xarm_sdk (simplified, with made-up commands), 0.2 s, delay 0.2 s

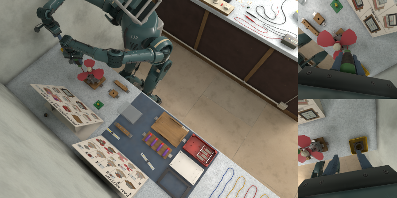R 469 -325 290, 0 1 -100, 17 -98 -1, 56. L 464 -104 251, 0 0 -100, 71 -70 -1, 29. Base. Camera 599 780 1422, -25 -31 -92, -77 64 0
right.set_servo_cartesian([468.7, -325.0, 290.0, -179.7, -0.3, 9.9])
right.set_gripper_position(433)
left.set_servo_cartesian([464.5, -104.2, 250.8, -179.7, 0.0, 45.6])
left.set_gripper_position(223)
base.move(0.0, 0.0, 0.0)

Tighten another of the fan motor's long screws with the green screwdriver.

right.set_servo_cartesian([468.9, -324.6, 290.4, -179.7, -0.3, 10.0])
left.set_servo_cartesian([464.4, -103.8, 247.0, -179.5, -0.1, 41.5])
left.set_gripper_position(8)
base.move(0.0, 0.1, 0.0)
